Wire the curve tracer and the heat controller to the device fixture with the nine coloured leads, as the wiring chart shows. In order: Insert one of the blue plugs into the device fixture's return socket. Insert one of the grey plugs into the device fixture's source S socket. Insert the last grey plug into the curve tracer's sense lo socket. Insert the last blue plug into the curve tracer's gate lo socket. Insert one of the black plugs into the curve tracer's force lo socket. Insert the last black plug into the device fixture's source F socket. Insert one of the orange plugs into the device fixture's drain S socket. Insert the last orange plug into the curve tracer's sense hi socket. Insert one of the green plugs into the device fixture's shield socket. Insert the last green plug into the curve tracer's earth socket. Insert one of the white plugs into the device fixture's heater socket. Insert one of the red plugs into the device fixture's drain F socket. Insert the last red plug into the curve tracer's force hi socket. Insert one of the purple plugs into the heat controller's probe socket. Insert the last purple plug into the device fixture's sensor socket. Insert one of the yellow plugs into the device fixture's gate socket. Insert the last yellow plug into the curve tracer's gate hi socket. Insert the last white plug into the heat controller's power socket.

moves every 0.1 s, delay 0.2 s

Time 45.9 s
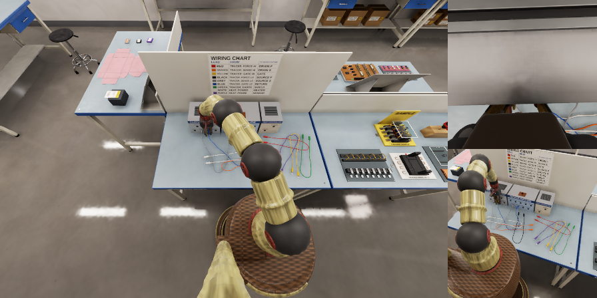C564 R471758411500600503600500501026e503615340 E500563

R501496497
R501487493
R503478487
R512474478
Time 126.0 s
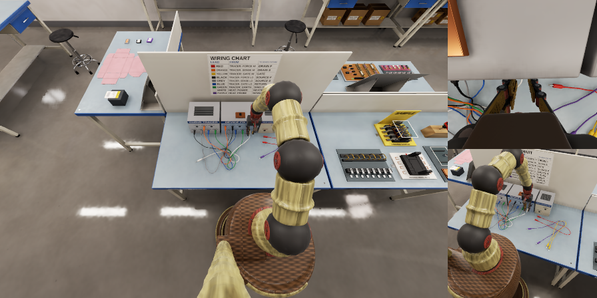C564 R550747404500600502600500504026e549593339 E500563

R524487497500460496500
R528497503500457496500
R529503504501457496500
R529505503502457497500
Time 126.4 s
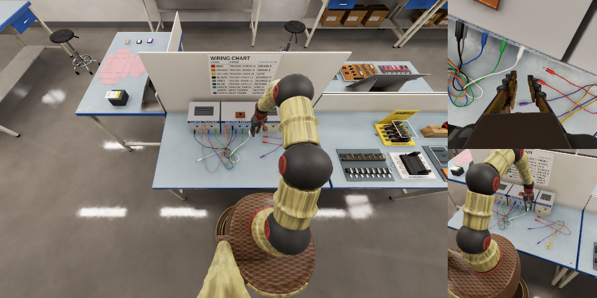C564 R558741402503600504584495554026e553587337 E500563

R529505502503457497500
R529505502504457498500
R530508503503464498500
R534511504502476498500
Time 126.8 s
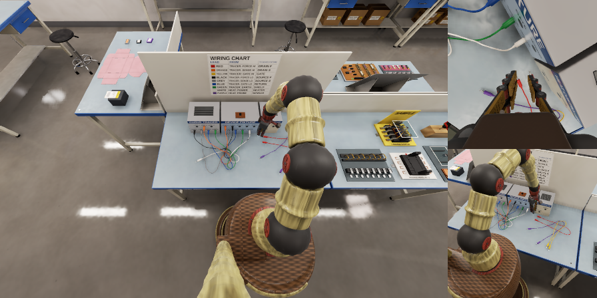C564 R571744404503600510535490593026e560589337 E500563

R531512505501487499500
R522510504
R511507501
hold
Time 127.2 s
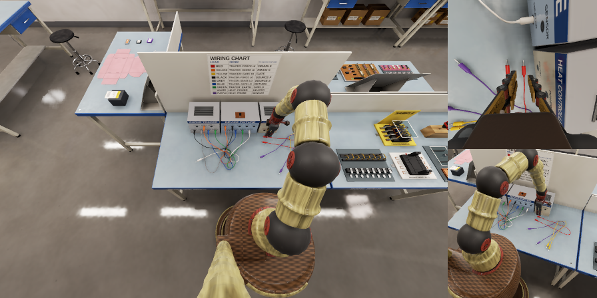C564 R582750406501599511512489599026e568595338 E500563

R500498499
hold
hold
hold
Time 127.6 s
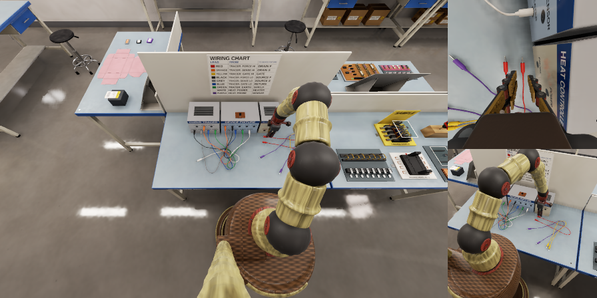C564 R584750406501599512512488599026e569596339 E500563

hold
R498498499
hold
hold
hold
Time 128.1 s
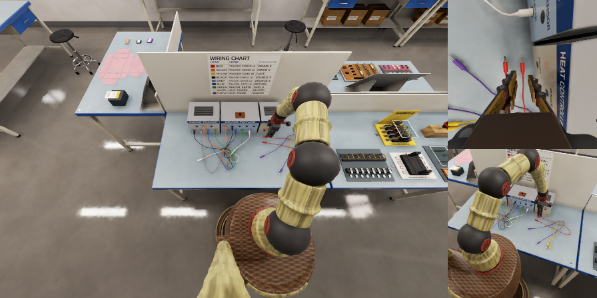C564 R583750406502599512512488599026e568596338 E500563

R500508500500500500495
R500518501
R500526502
R500527503501500500500
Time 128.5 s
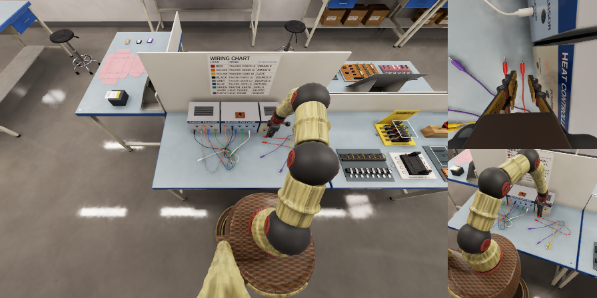C564 R583755407501599511512489599026e569599340 E500563

R500523501
R500515500
R500506500
hold
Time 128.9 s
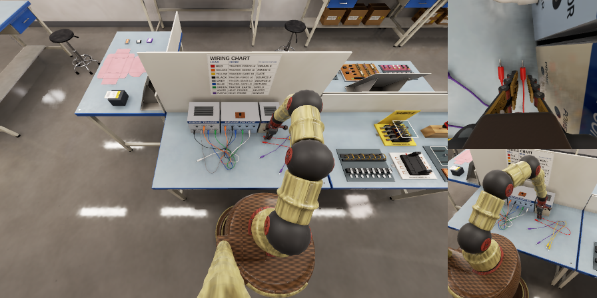C564 R583765407501599511512488599021e569608342 E500563

R500501499500500500479
hold
R500501500
R500500500501500500500
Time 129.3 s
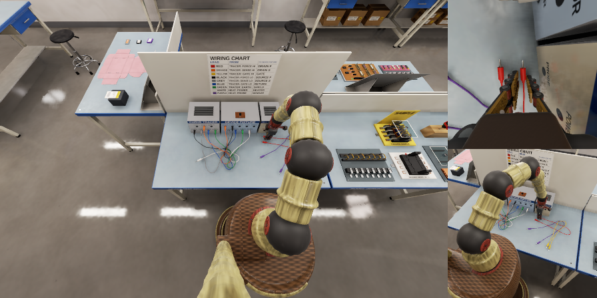C564 R584765408501599511512489599013e569609343 E500563

hold
hold
hold
hold
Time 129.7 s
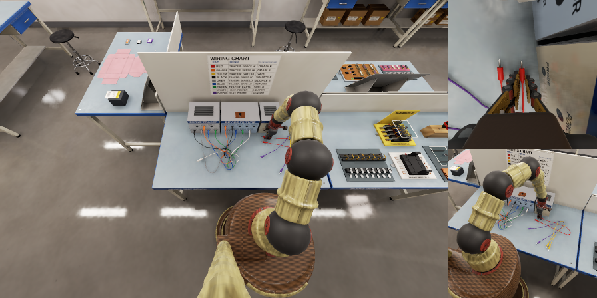C564 R584765408501599511512489599011e569609344 E500563

hold
hold
R498488496
R495476492501502500500
R486463489500510500500
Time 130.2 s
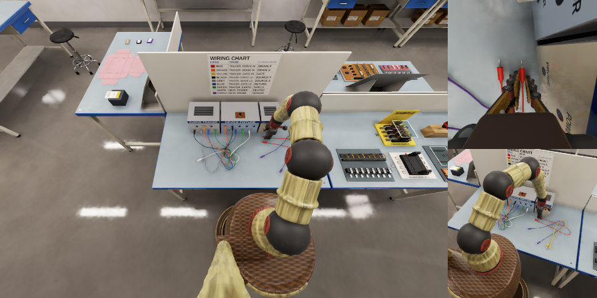C564 R584765408501599511512489599011e569607343 E500563

R476459486498519501500
R467462487497527501500
R462468489496533502500
R458474491496535502500
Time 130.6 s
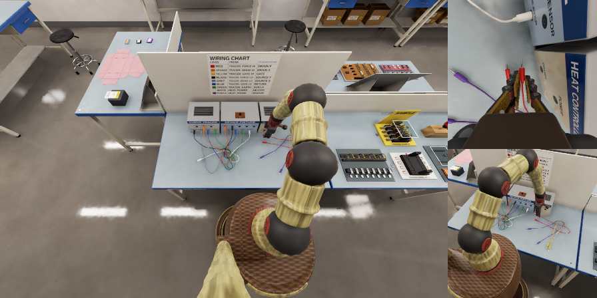C564 R576750403503599511531488594011e562592338 E500563

R456478490497535503500
R455483488497535503500
R454486487498536504500
R453491486499536504500
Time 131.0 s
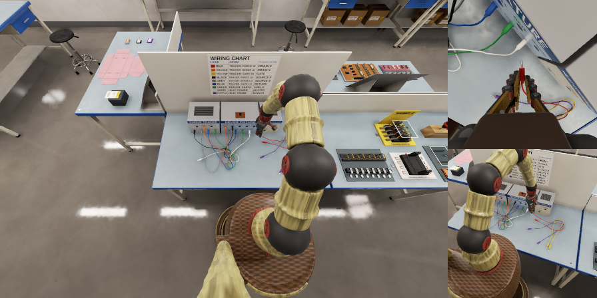C564 R559740399505600505574493567011e551584335 E500563

R453496486499535504500
R453501488499532504500
R456503495499527503500
R473510511499516502500
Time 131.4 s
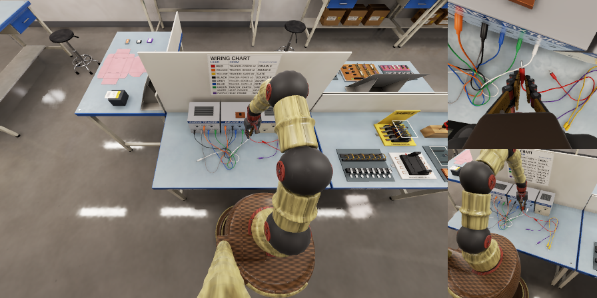C564 R539738394502600502598497521011e540582333 E500563

R491517526500506502500
R501515526
R503506519
R502499508
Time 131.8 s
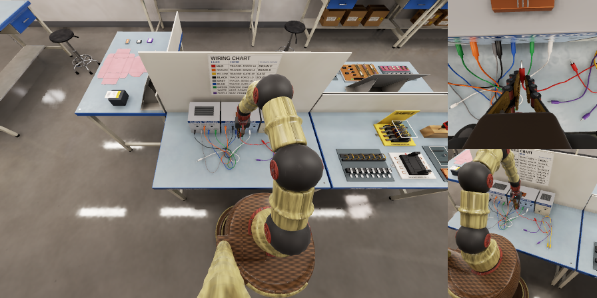C564 R529743400500600500600500501011e537590338 E500563

hold
hold
hold
hold
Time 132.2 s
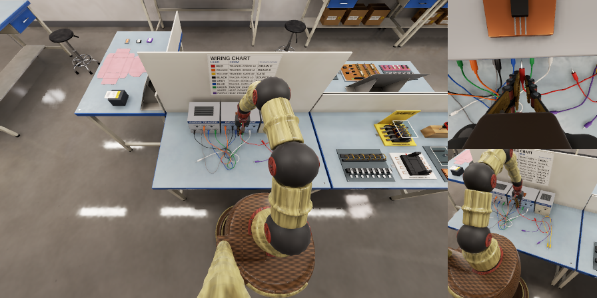C564 R529744403500600502600500501011e536591338 E500563

hold
R502499500
hold
R502498499
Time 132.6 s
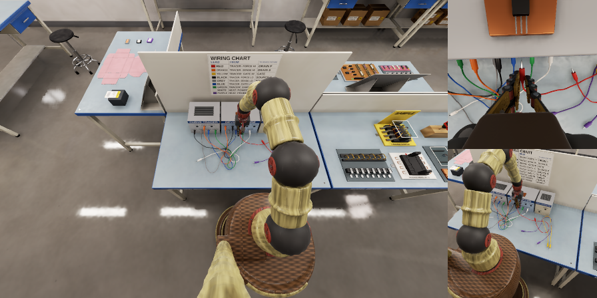C564 R529744404500600501600500501011e537591339 E500563

hold
hold
hold
R501497502
R501496506
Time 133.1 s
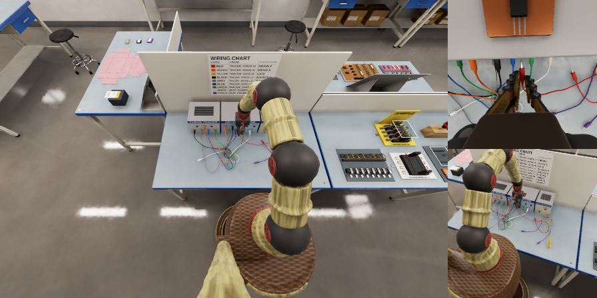C564 R529744404500600502600500501011e537592339 E500563

R501497507
R501498507
R501498507
R501498505
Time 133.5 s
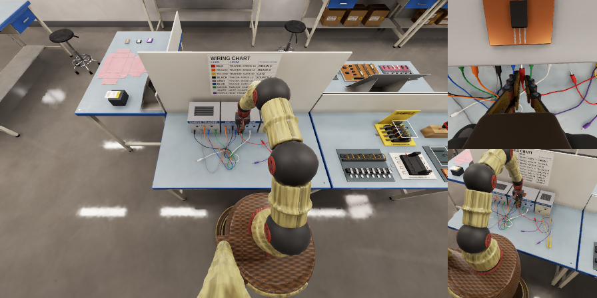C564 R529744407500600501600500501011e537593340 E500563

R501498503
hold
hold
R501497507
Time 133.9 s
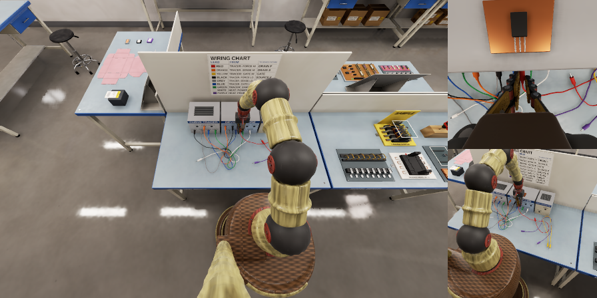C564 R530744409500600501600500501011e537594341 E500563

R501496512
R501495516
R501494515
R500496508
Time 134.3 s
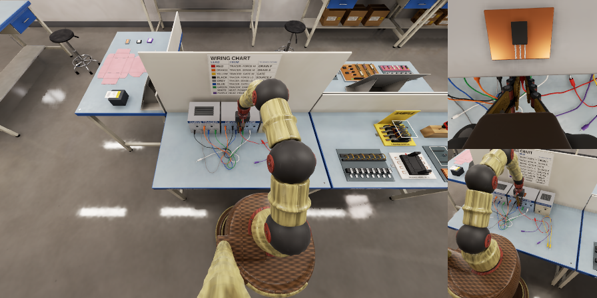C564 R530744411500600499600500501011e537596343 E500563

R500499500
R500499499
hold
hold
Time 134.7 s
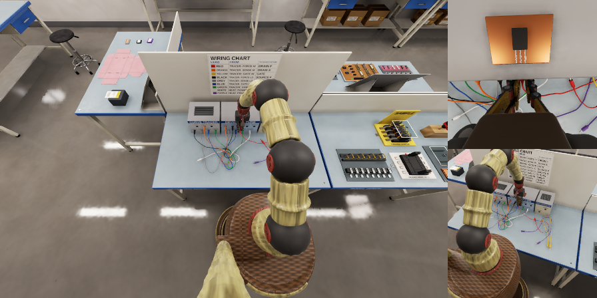C564 R529744412500600501600500501011e537595342 E500563

R501498499500500500515
hold
hold
hold
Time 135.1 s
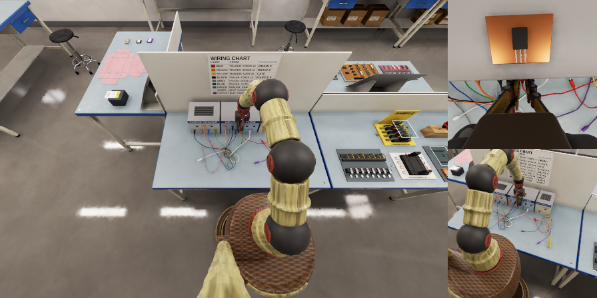C564 R529744411500600501600500501012e537595342 E500563

hold
hold
R501493496
R501483490
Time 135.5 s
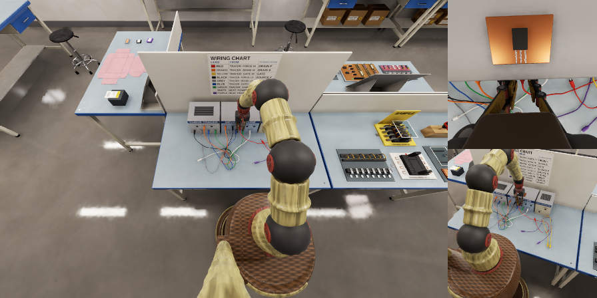C564 R530744411500600501600500501026e537595341 E500563

R506477481501499500500
R515478471500498500500
R529487470500494500500
R543500480499488500500
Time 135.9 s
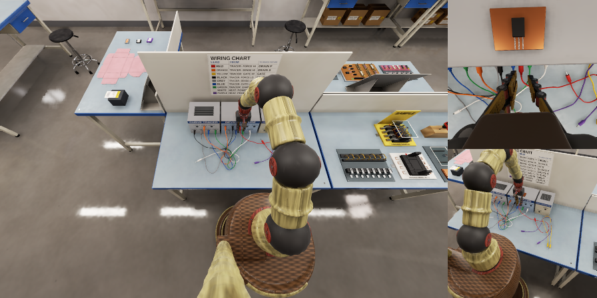C564 R532737404500600502600500502026e539585336 E500563

R552508489499484500500
R555509492499483500500
R555506492499483500500
R554504490499483499500
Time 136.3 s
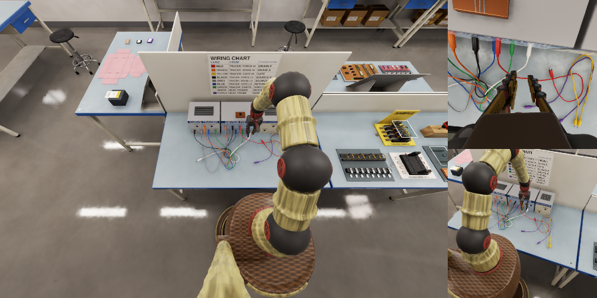C564 R552739398499600501597500523026e550584335 E500563

R546510491500485499500
R534522493500488499500
R522527495500492499500
R514520498
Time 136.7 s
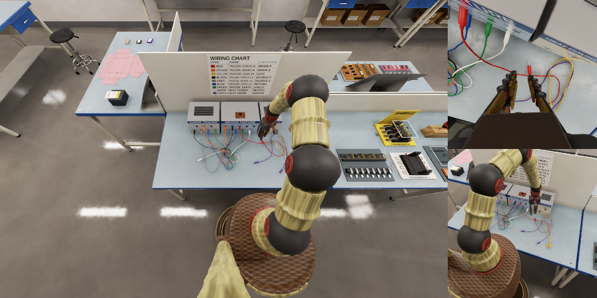C564 R571745395499600500590501544026e562589336 E500563

R508510499
hold
hold
hold
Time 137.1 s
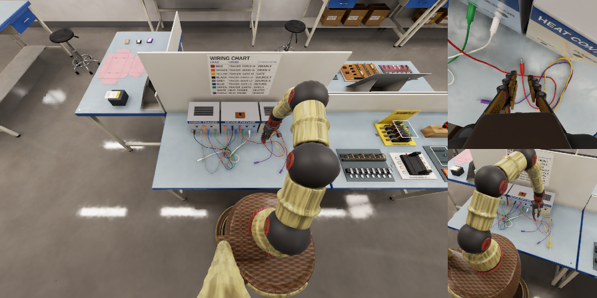C564 R576751394499600500588501547026e565593337 E500563

hold
hold
hold
R499498498
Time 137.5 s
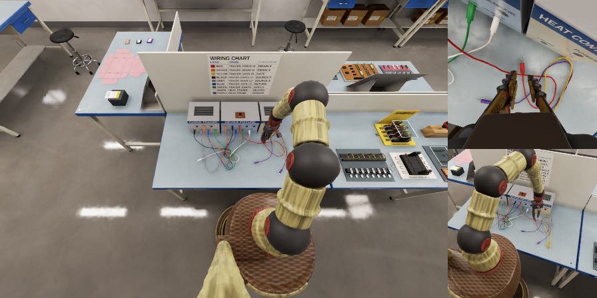C564 R576751394500600500588500547026e565593338 E500563

hold
hold
hold
R495498507500500500495
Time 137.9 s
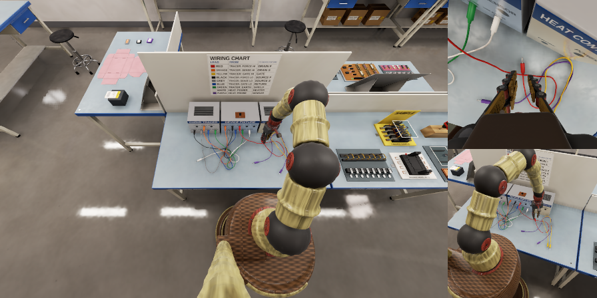C564 R575751394500600500588500547026e565593337 E500563

R491500515
R490508518
R491516516
R495523509
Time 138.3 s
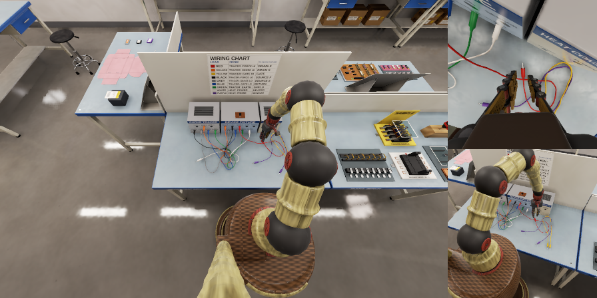C564 R573752400500600500588500547021e563597340 E500563

R498526502
R500523498
R501516497
R504507493
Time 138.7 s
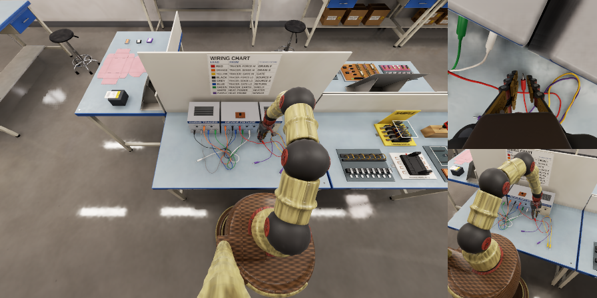C564 R571763402500600499588500547021e562607343 E500563

R506501488
R507500484
R508500484
R508500486
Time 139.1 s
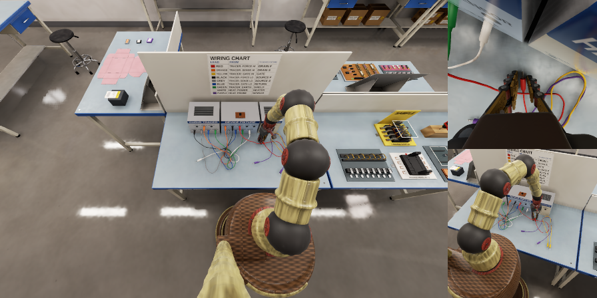C564 R573765398500600500588500547021e564607343 E500563

R506501488500500500479
R503501492
hold
hold
